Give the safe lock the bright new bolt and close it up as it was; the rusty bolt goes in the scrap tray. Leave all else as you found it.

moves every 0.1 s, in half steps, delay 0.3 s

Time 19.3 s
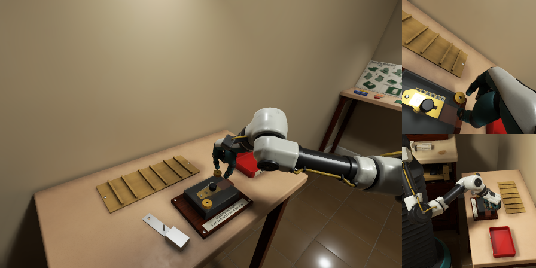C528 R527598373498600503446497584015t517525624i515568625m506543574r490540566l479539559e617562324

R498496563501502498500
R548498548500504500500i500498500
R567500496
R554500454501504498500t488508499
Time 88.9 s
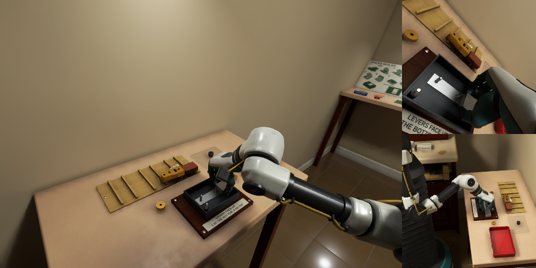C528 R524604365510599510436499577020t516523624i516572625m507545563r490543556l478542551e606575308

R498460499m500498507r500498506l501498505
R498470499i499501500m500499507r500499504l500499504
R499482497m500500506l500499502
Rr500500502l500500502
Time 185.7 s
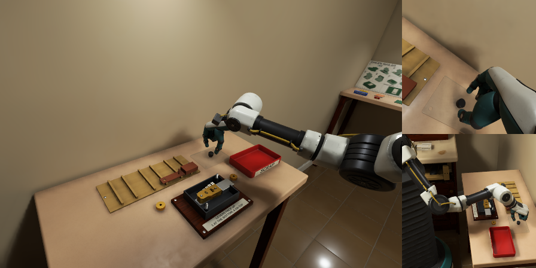C528 R520603414498600501437498578022t515521624i515572625m506544574r490540566l479539560e593558337

hold
hold
hold
R500496496
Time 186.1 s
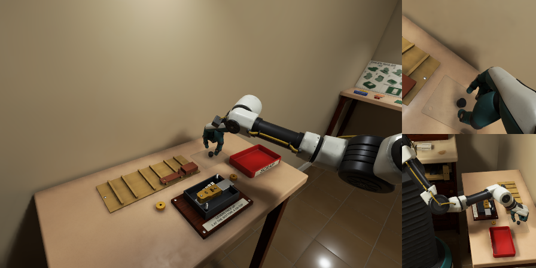C528 R520604413498600502437497578022t515521624i515572625m506544574r490540566l479539560e593558336

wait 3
R501504498
R501514498500502500500
R499520497
R499516497
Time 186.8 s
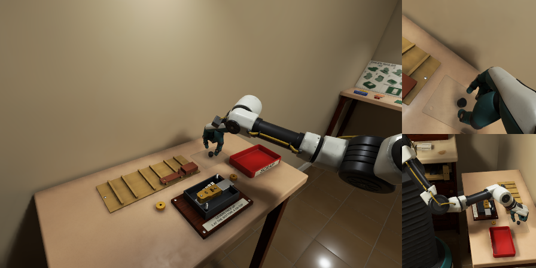C528 R520604413498600502437497578022t515521624i515572625m506544574r490540566l479539560e594558336

R499508497
hold
hold
R501496498
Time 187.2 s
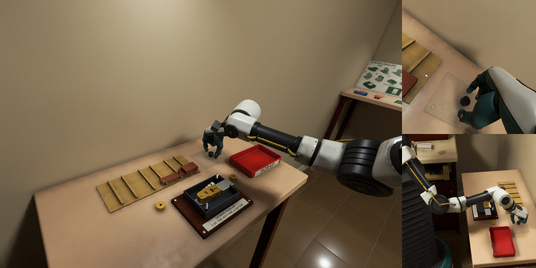C528 R520608413498600502438498579022t515521624i515572625m506544574r490540566l479539560e592559335

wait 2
Rt500507500i500495500
Rt500513500i500489500
Ri500488500
Rt500501500i500498500
Rt500504498i500496498m500500499r500500499l500500499
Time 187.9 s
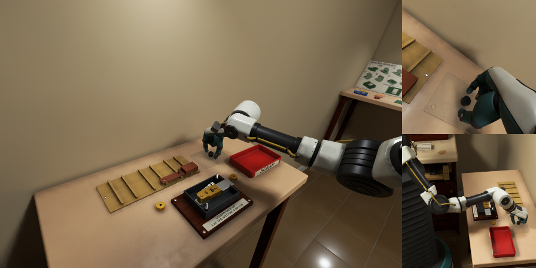C528 R520608413498600502438498578014t515527624i515568626m506543574r490540566l479539560e592559335

Rt501508497i501492497m500500497r500500497l500500497
Rl501500497
Rm500500497r500500497
R499494497m500500497r500500497l501501497
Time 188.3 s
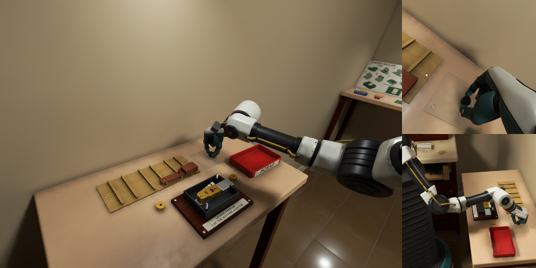C528 R520608413498600502438498579007t515531624i515563625m507544573r490540565l479539558e592559335

R499484497m500500497
R499470497m500500497r500500497l500500498
R500450496m500500497r500501497l500500498
R501436491
R499424471t500507498m500500497r500501498l500501498
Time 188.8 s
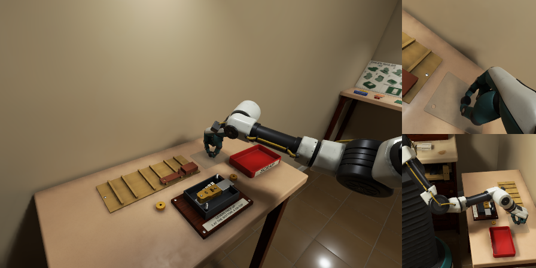C528 R520607413498600502438498579006t515532624i515563625m507544569r490540561l479540555e593559336

R499424445
R496438415m500500497r500501498
R495456398
R494474388500498500500m500501498l500501499
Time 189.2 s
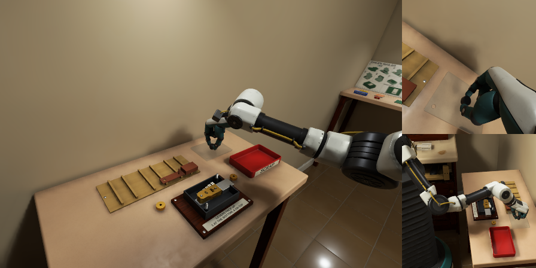C528 R520595410498600502438497579006t515532624i515563625m507544565r490541558l479540552e600554339

R495484386r499501499
R495494386
R492498387
R491502389498498499500
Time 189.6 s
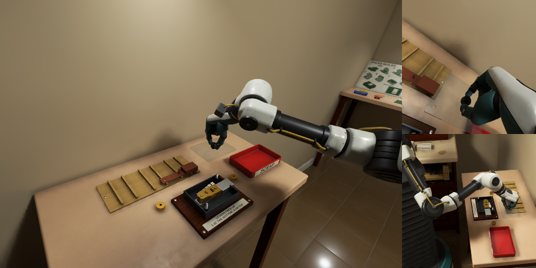C528 R519587391498600503438497578006t515532624i515563625m507544563r490542556l478541551e609554336

R492504394
R495512410
R495520429
R496524457
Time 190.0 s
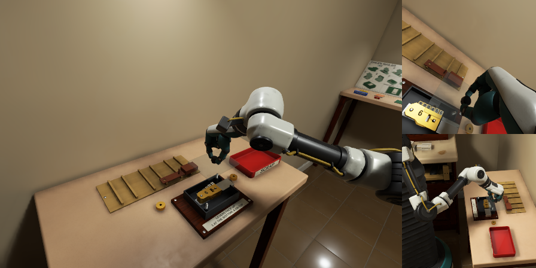C528 R518587370498600503437497578007t515532624i515563625m507545562r490543556l478541551e607566323

R497524482
R499516497
hold
hold
